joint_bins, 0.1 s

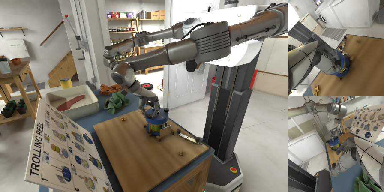R joints 54 66 -61 79 147 -80 -30, 538 -293 212, -71 41 -57, 50 87 0, 21, tips 15 24 122, 17 77 124, 7 47 80, -11 43 71. L joints 82 22 -87 72 114 -101 -138, 594 59 131, 0 -1 -100, 93 -36 0, 17, tips 16 -34 135, 25 -68 135, 7 -68 135, -10 -45 62. Torso joints 804. Base. Camera 852 558 498, -39 -82 -43, -89 45 -4

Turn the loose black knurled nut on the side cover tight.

128 128 128 128 128 128 128 53 128 128 128 128 128 128 128 128 128 128 128 128 129 127 124 139 114 125 106 6 128 130 128 128 128 128 128 126 129 129 128 128 128 128 128 128
